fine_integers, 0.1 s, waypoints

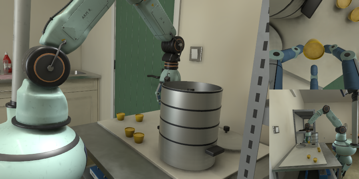R 492 12 162, 0 0 -100, -17 99 0, 54, tips 0 -33 147, 27 16 149, -35 20 147. Base. Camera -121 -662 394, 53 83 -19, 85 -53 3
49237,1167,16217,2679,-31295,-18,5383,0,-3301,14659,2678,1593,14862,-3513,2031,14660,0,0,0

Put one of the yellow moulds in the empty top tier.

48914,-2111,25476,2651,-31289,22,3934,0,-3066,14665,2442,1295,14761,-3580,2065,14645,-10,12,0
